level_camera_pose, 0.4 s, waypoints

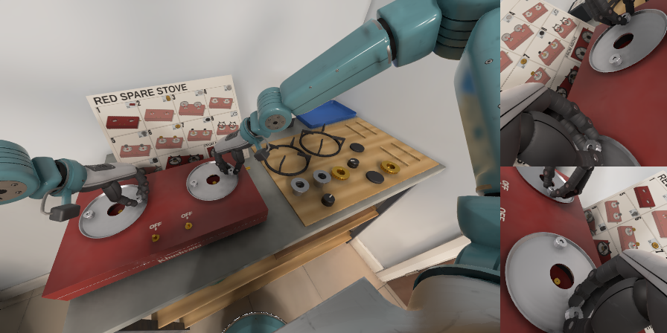R -57 359 337, -1 100 0, -95 0 31, 10, tips 16 32 124, 24 58 125, 6 57 125. L -287 359 240, 0 100 -1, -36 -1 -93, 10, tips 16 -33 124, 24 -58 125, 6 -59 125. Base. Head -23 46. Camera 1276, 0 72 70, 100 0 0
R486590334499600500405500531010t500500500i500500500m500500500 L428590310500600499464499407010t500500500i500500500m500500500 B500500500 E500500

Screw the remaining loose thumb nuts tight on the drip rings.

R486590335500600500424500565000t500514496i499495498m500495498 L428590310499600499428499431000t500486495i499505499m500507497 E501500
